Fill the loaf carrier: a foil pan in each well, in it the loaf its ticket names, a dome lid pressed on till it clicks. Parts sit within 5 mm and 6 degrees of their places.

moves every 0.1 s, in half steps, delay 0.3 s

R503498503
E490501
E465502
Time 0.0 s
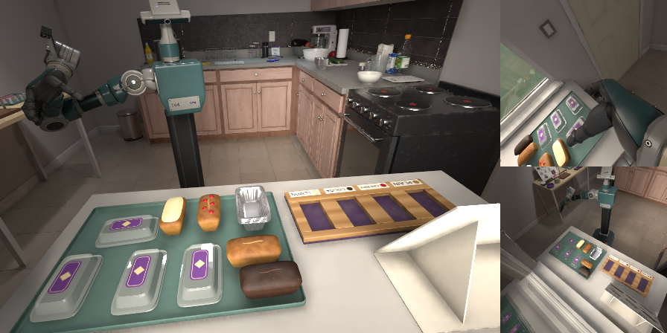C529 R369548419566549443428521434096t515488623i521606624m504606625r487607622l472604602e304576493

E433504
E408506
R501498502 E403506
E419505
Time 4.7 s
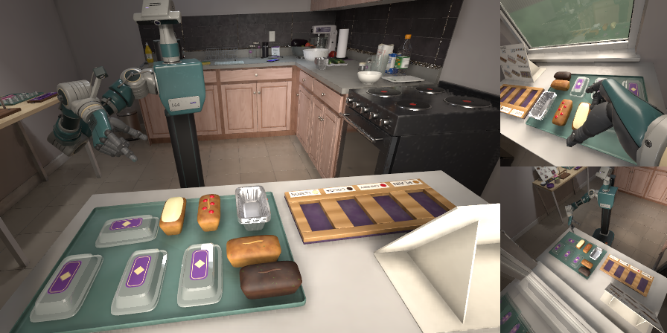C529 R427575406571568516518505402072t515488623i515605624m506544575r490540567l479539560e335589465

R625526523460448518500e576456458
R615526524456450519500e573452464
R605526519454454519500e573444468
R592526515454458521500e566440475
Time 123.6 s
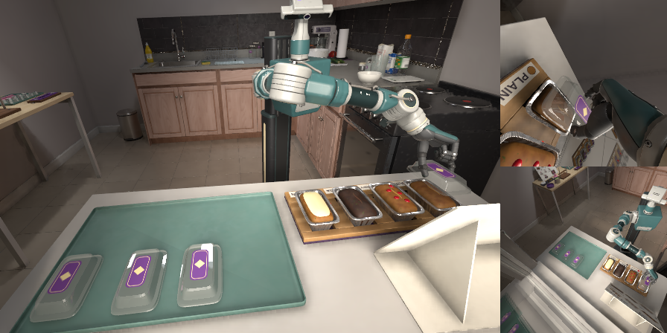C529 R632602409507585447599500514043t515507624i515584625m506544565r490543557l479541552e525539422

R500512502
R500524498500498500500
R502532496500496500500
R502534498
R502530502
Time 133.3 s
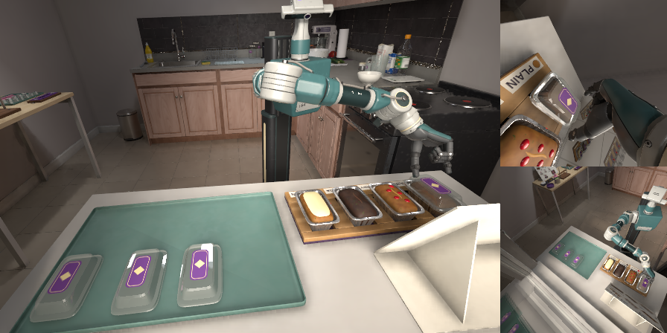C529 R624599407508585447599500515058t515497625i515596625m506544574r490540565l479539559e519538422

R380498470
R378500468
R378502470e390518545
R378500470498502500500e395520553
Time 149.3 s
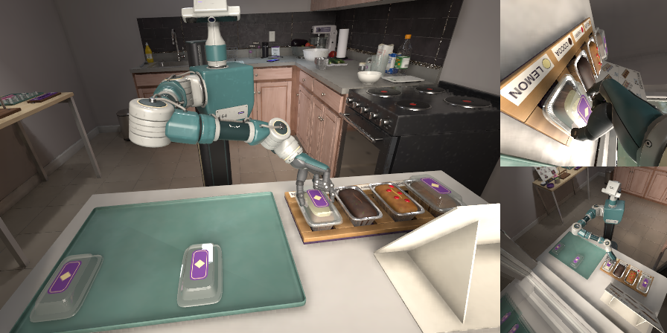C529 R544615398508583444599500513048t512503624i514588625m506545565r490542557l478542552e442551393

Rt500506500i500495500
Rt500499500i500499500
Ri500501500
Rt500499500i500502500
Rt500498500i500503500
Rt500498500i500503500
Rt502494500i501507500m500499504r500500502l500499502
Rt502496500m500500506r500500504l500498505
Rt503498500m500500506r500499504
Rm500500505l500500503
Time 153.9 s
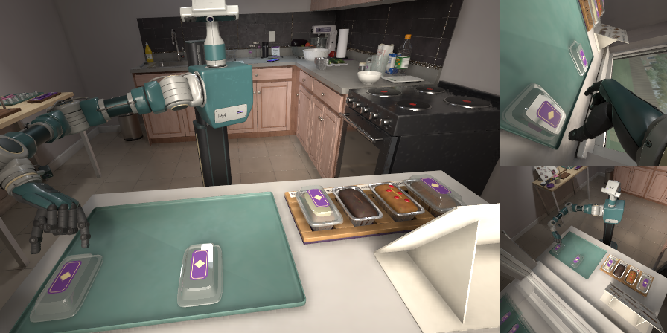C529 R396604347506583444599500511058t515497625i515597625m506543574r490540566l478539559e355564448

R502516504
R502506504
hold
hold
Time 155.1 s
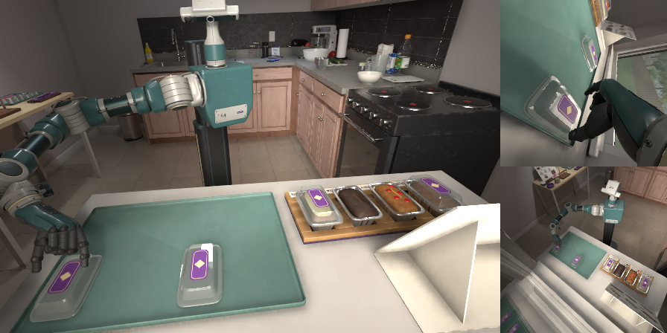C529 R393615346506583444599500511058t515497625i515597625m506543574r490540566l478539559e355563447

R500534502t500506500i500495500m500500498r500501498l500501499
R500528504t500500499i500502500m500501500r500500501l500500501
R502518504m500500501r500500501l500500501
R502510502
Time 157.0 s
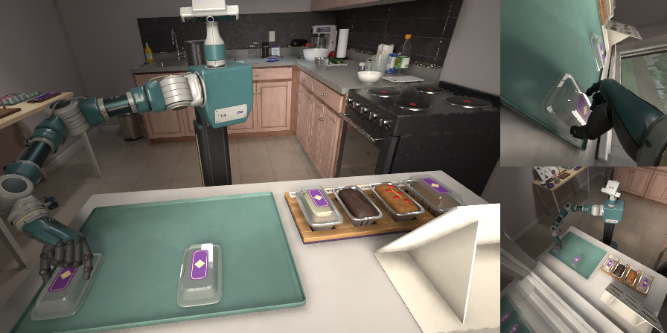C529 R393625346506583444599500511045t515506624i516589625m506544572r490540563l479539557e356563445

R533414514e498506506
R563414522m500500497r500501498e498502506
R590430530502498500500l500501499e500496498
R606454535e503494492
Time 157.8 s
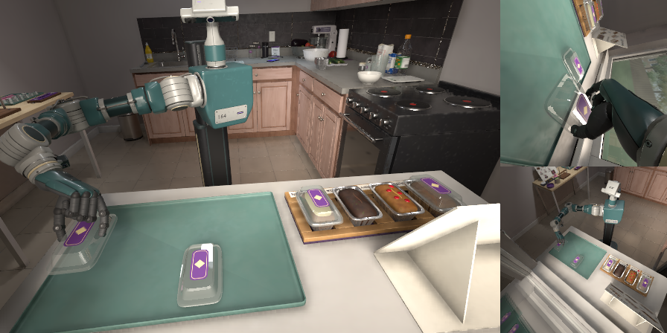C529 R411597352506583445599500512043t515508624i515587625m506544565r490541558l479541553e355563448

R620500540
R620498540t500508500i500492500r500501499
R620498540500500500500
R622498540
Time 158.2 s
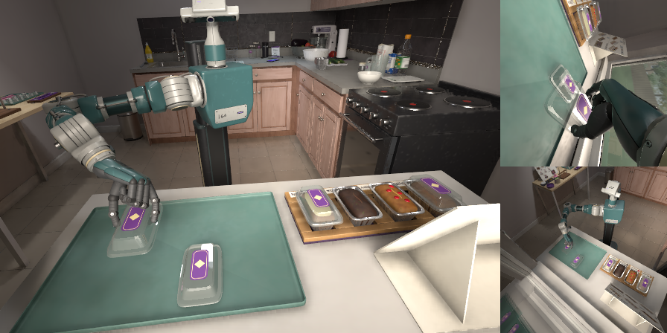C529 R437596360506583445599500512043t515508624i515587625m506545564r490542558l479541553e357559442

R622498540
R620498540e565460426
R620500542e577458425
R620498542e591464426
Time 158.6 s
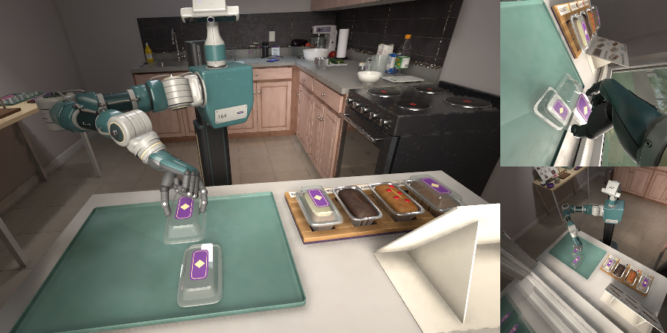C529 R463596368506583445599501512042t515509624i515587625m506545564r490542557l479541553e365553428

R620500542500498500500e599470430
R620498540e604474437
R620498540e616482443
R620498540e619488452
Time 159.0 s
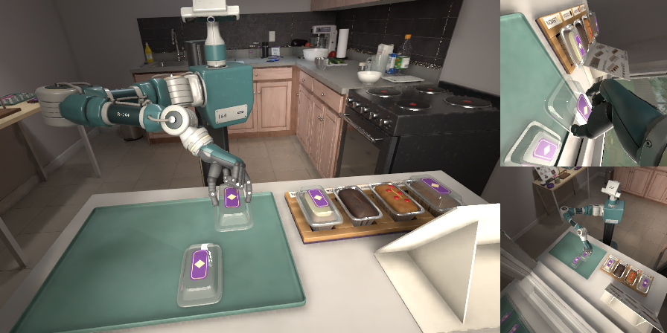C529 R489596376506583445599500512042t515509624i515587625m506545564r490543557l479541553e383544411

R620498540e623492462
R620498540e626490474
R620498540e625494484
R620496540e625496494
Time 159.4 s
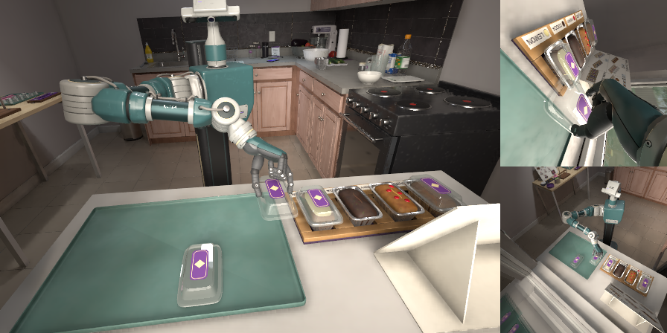C529 R515596384507583445599501513042t515509624i515586625m506545564r490543557l479541553e408539398

R618498540e618502502
R614502537e616506511
R606502535e603508517
R592504532e593508522
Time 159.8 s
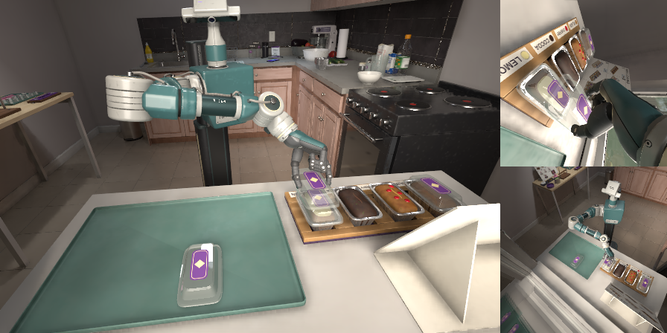C529 R542596392507583445599501513042t515509624i515586625m506545564r490543557l479541553e436537395

R575510525
R557516518
R537518512
R516522507
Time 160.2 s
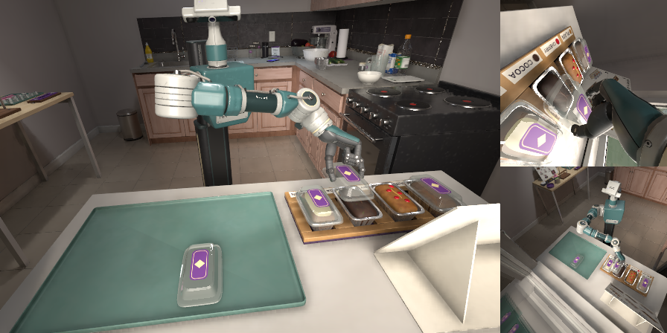C529 R565597399507583445599501513042t515509624i515586625m506545564r490543557l479541553e460538398

R502518502
R498510500
hold
hold
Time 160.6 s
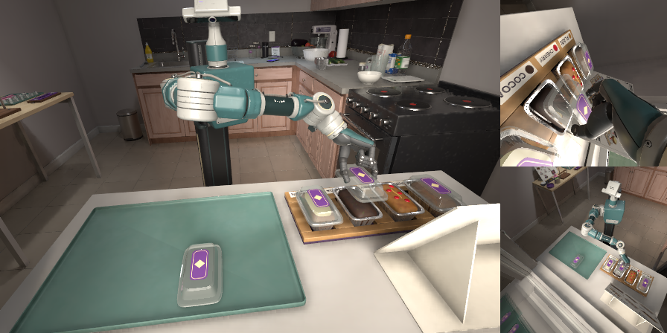C529 R573601402507583445599500513042t515509624i515586625m506545564r490543557l479541553e468542401

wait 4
R500500502
hold
hold
R500506502
R498514500
R498524498500502500500
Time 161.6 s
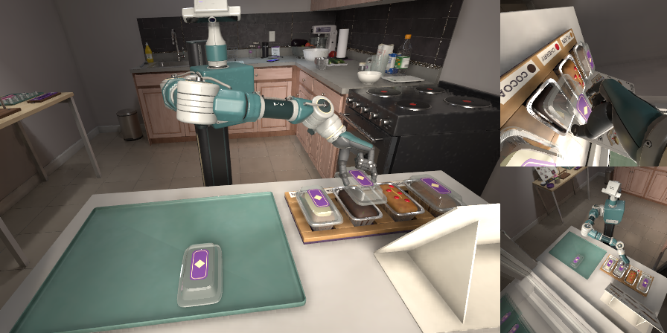C529 R573602402507583445599500513042t514509624i515586625m506545564r490543557l479541553e468543401

R496530496
R498532496500502500500
R498530498
R500524502e508508503
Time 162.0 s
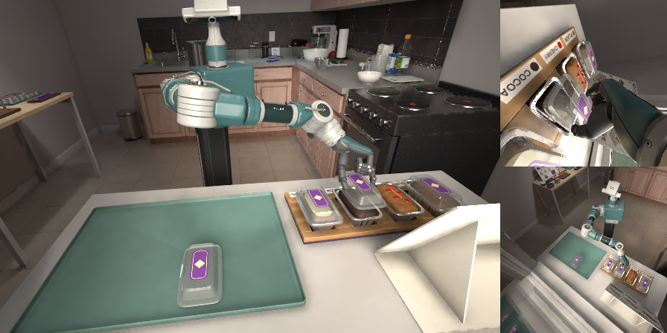C529 R573606401507583445599500512042t514509624i515586625m506545564r490543557l479541553e468545400

R500520504e508506503
R502512504e502510500
R500510502
R500508502
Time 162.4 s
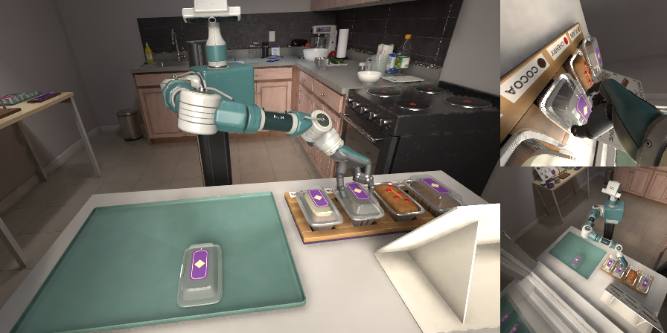C529 R572612400506583445599500512043t514508624i515587625m506545564r490543557l479541553e468548400

R500512502
R500512502
R500516502
R500522502t503511500i502490501
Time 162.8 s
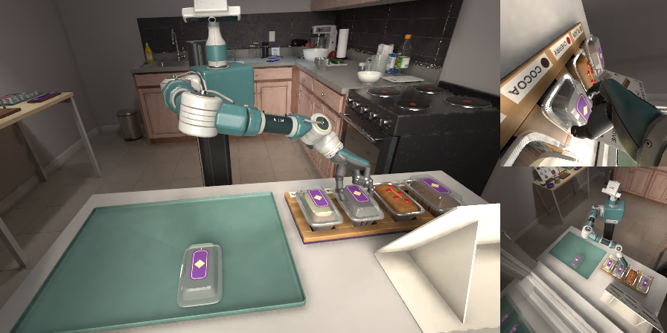C529 R572614401507583445599500512046t514506624i514589625m506545564r490543557l479541553e469550400

R498528500
R498534500
R498536500
R498538498
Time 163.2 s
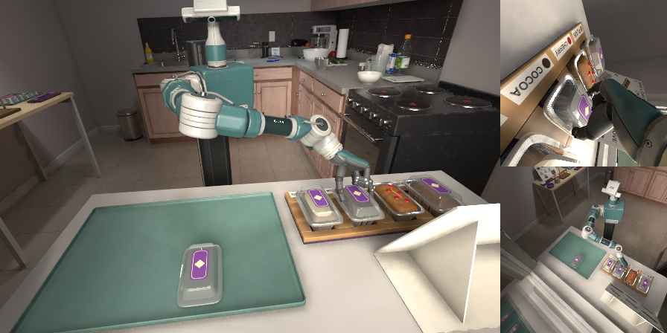C529 R572616401507583444599499512047t511505624i513590625m506545564r490543557l479541553e469552400

R498540496
hold
hold
R498526496
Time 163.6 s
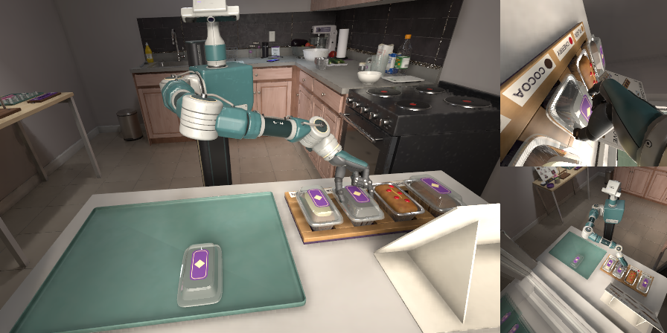C529 R573616402508582443599499511048t508505623i512590625m506545564r490543557l479541553e470553400

R498516494
R498504494
R500498496e498486500
R500498500t504511500i502489500e504488502
R502502502t501512500e506496502
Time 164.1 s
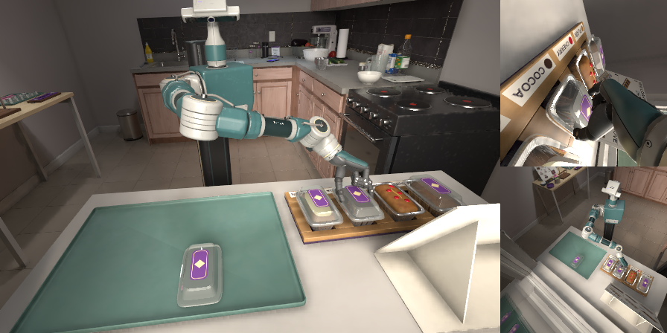C529 R573616401507582444599499511048t509505623i513590625m506545564r490543557l479541553e469552400

R502502504e502504500
R502502504
R502502504
hold
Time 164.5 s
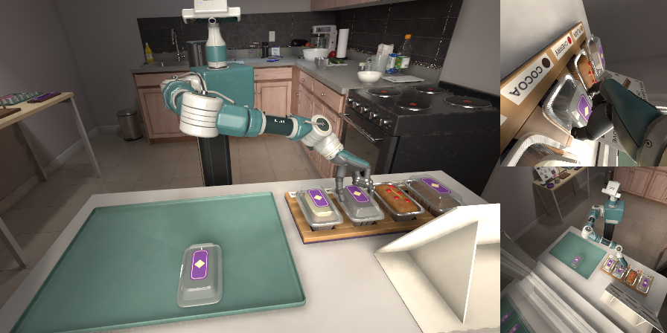C529 R573615401507583445599500512048t513504624i515589625m506545564r490543557l479541553e469550400

hold
Rt500506500i500495500
Rt501500500i500500501
Rt500499500i500501500
Rt500499500i500502500
Rt500498500
Rt501498500i501503500
Rt502493500i500506500m500499504r500500502l500499502
Rt503495500m500499507l501498503
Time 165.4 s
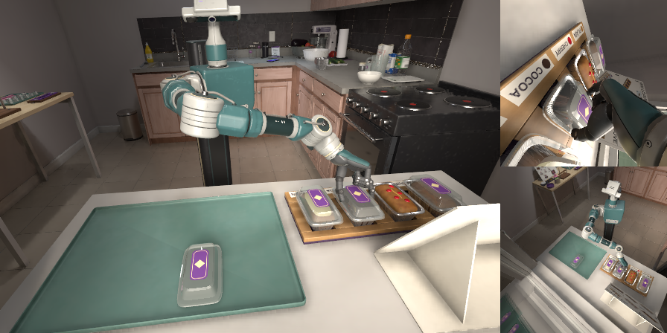C529 R573615401507583445599500512051t511502623i514591625m506545564r490543557l479541553e470551400

Rt502497501i500503500m500499507r500497504l500498505
Rm500500506r500498504
Rt501501501r500499503l500500503
Rr500500502
Rm500500501r500500502l501500502
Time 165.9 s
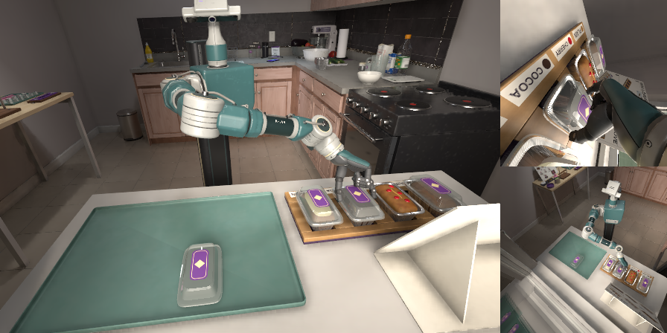C529 R573615401507583445599500512059t514496624i515597625m506544570r490542560l479539555e470551400

Rr500500502
R500494502m500500501r500500502
R500482502r500500502
R500466504
R498448504
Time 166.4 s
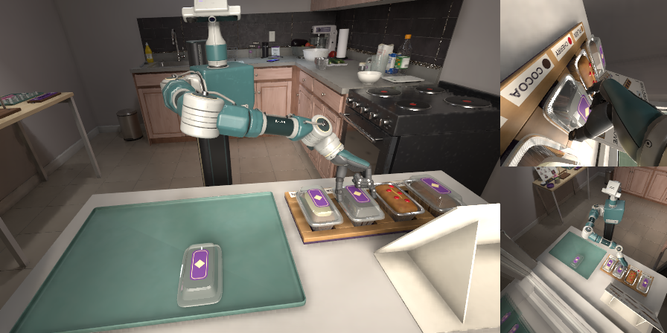C529 R573615401507583445599500512059t515497625i515597625m506544574r490540564l479539559e470551400

R482436495
R455434481e451454487
R428444467e425456481
R406462460
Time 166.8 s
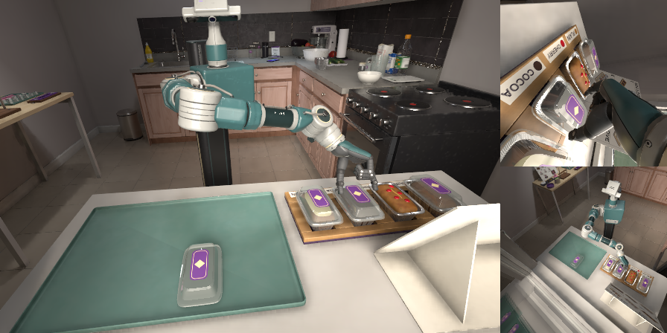C529 R572605401507583445599500512058t515497625i515597625m506544574r490540566l479539560e467545400

R395482453
R391492451
R391498453e382500492
R391500453e386498503
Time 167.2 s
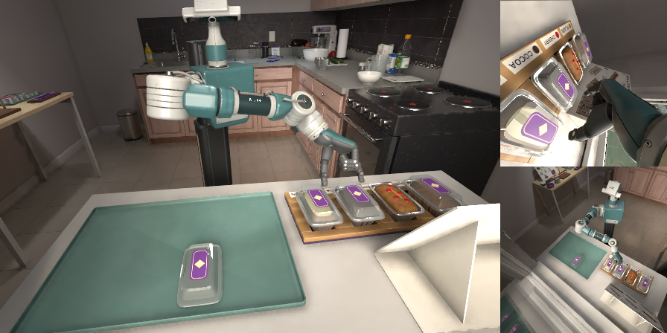C529 R556597393507583445599500512058t515497625i515597625m506544574r490540566l479539560e453538396

R393500453e387500511
R393500453e387504519
R393500453e390508525
R393500451e396512531
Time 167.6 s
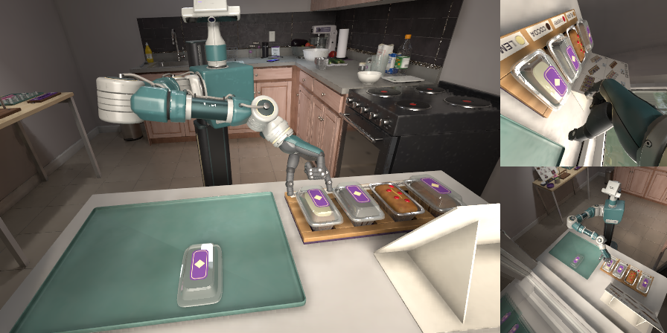C529 R532596382507583445599500512058t515497625i515597625m506544574r490540566l479539560e427538395

R393500451e397510540
R393500453500502500500e407514544
R393500453e409522548
R393504453e421522549
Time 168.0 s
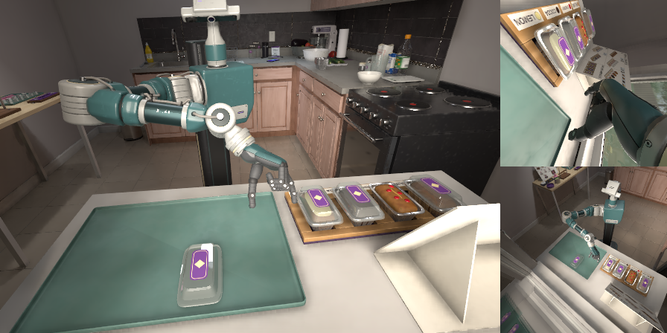C529 R508596371507583445599500512058t515497625i515597625m506544574r490540566l479539560e403540400

R395514453
R403524456
R420540465
R442554474
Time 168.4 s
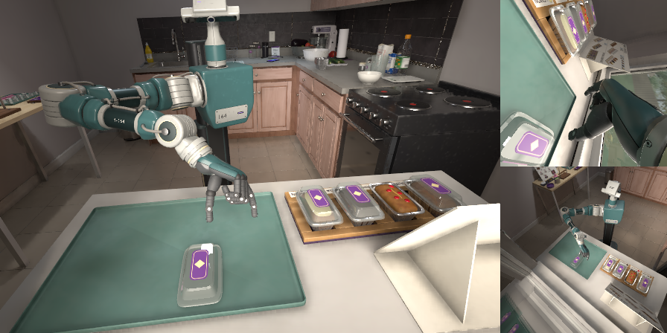C529 R485597360506583445599500511058t515497625i515597625m506544574r490540566l479539560e384544410

R465558484
R484554495
R496542500
R500528502
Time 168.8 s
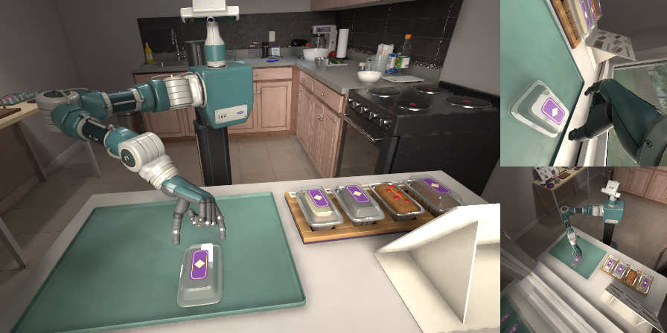C529 R469607353506583445599500511058t515497625i515597625m506544574r490540566l479539560e374550418

R502516504
R502508504
hold
hold
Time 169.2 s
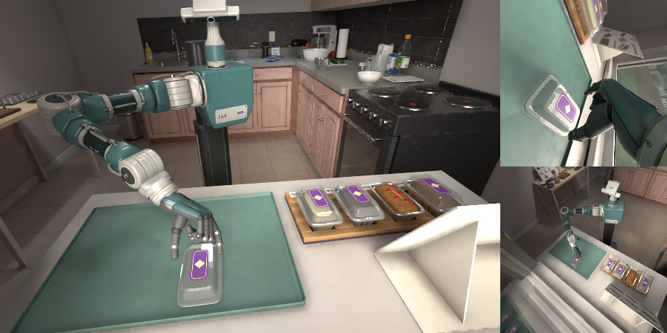C529 R467615352506583445599500511058t515497625i515597625m506544574r490540566l479539560e375552417

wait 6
R502504504i500497501
R502514504498500500500t500505501i500492501m500500498r500500499l500501499
R500526506t500501500i500498500m500499500r500500501l500501500e502500498
R500534506498498500500t500502500i500499500r501500500e504500496
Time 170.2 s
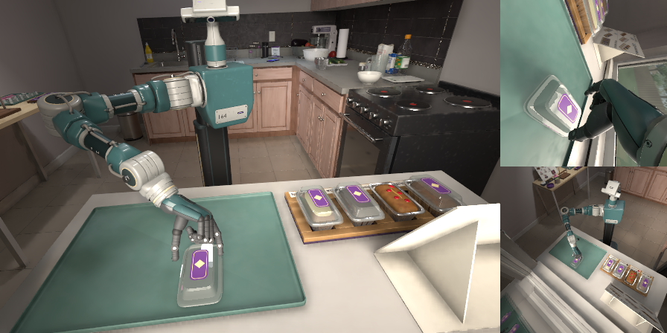C529 R467616352506583445599500511058t515497625i515597625m506544574r490540566l479539560e375552417

R502532504t500506500i500496500m500500498r500500498l500500498
R502528504t500498500i500501500m500501500r500500499l500499500
R502518504t500499500i500502500r499500500
R500510504t500497499m500500502
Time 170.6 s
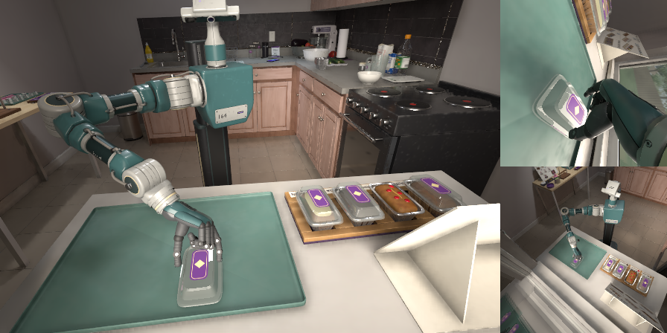C529 R467623353507583444599500512052t515500625i515592626m506543574r491540566l479540559e376553416

R502504504r500500501
hold
hold
hold
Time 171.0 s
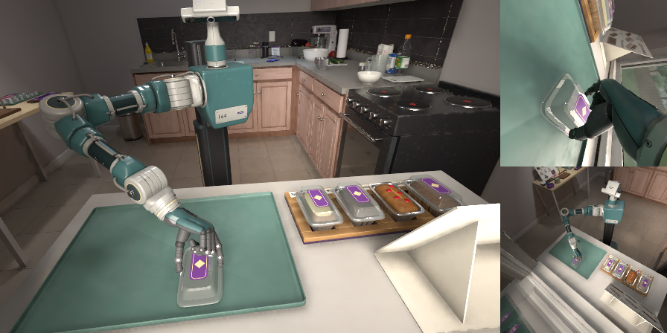C529 R467626353507583444599500512054t515499625i515594626m506544574r490540566l478539559e376553416

Rt500507500i500496499
Rt500512500i500490499
Rt500513500i500489500
Rt500501500i500499500
Rt500505501i500495501m500500498r500500499l501501499
Rt501506501i501493501m500500497r500500497l501501497
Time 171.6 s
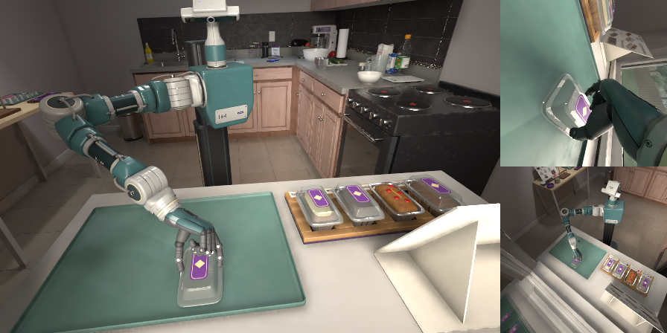C529 R467626353507583444599500512047t515504624i515590625m506544574r490540566l478539559e376553416

R500494502t500508500i501491500
R500486504m500500497r500500497
R502470504t500508500m500500497r500500497l500500498
R502454504i500494500m500500497l500500498
R506438504m500500497r500500497l500500498
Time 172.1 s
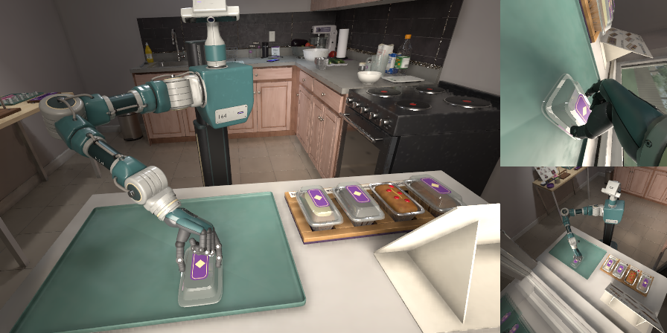C529 R467625353507583444599500512045t515506625i515588626m506544572r490540563l479540557e376553416

R513422509m500500497l500501498
R533414516
R556414526m500500497r500501498l500501498e523470481
R582428533
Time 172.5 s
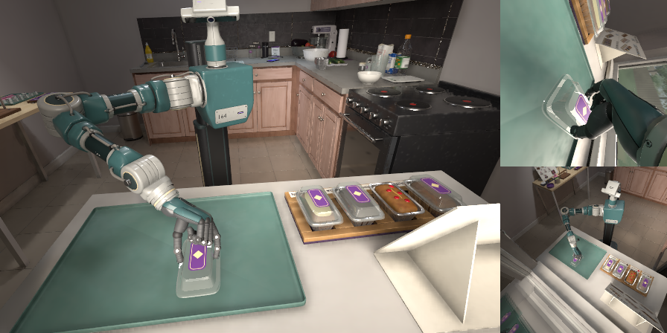C529 R468616353507583444599500512044t515507625i515587625m506544568r490540561l479540555e374552418

R602452541i500492500m500501498
R613474545r500501499
R615490547e583472449
R617496550500498500500
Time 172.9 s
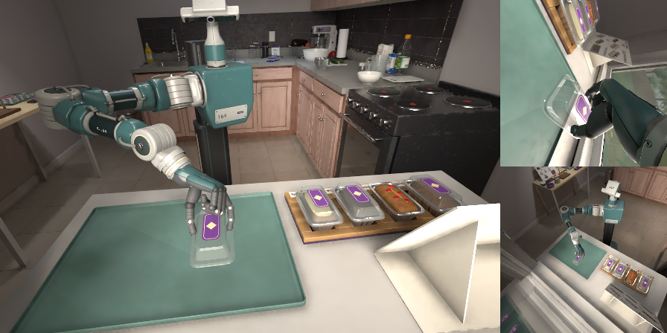C529 R479599357507582444599500512043t515508625i515587625m506544565r490541558l478541553e379546414

R615498549
R615498547
R615498547e612490467
R617498548e614488475
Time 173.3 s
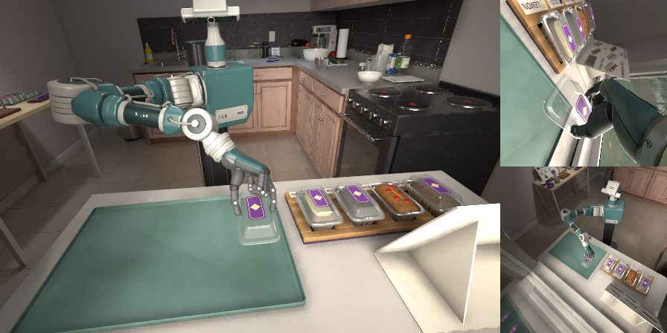C529 R503596367507583444599500512043t515508625i515586625m506545564r490542557l478541552e397540403

R617498550e615494483
R615500547t500508499r499501500e617500491
R615498547e616502499
R615498547e618502510
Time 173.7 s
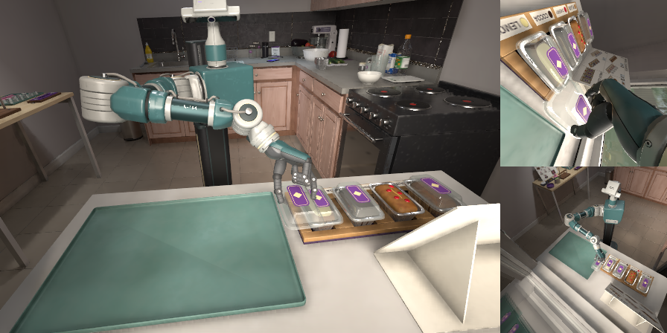C529 R529596376507583444599500512043t515508625i515585625m506545564r490542557l478541552e421537396

R615498547500498500500e615506517
R615498547e616506528
R615500547e614510535
R613500547e609514543
